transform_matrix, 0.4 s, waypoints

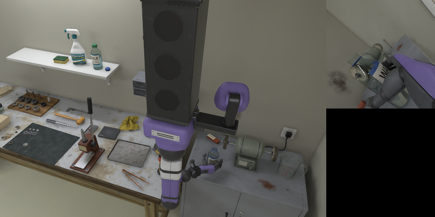R 148 451 86, 12 99 -1, 99 -12 0, 93, tips 15 -8 122, 21 101 120, 4 103 123, -12 103 120, -28 100 99. Base. Camera 205 -691 1347, -26 74 -61, 94 34 0
matrix: 0.005 0.993 0.119 0.148 0.013 -0.119 0.993 0.451 1.000 -0.004 -0.014 0.086; gripper: 0.093; thumb: 0.015 -0.008 0.122; index: 0.021 0.101 0.120; middle: 0.004 0.103 0.123; ring: -0.012 0.103 0.120; little: -0.028 0.100 0.099
base: 0.000 0.000 0.000

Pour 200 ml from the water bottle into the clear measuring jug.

matrix: 0.005 0.993 0.119 0.148 0.013 -0.119 0.993 0.451 1.000 -0.004 -0.013 0.086; gripper: 0.083; thumb: 0.015 0.000 0.122; index: 0.021 0.098 0.121; middle: 0.004 0.095 0.123; ring: -0.012 0.096 0.120; little: -0.028 0.095 0.102
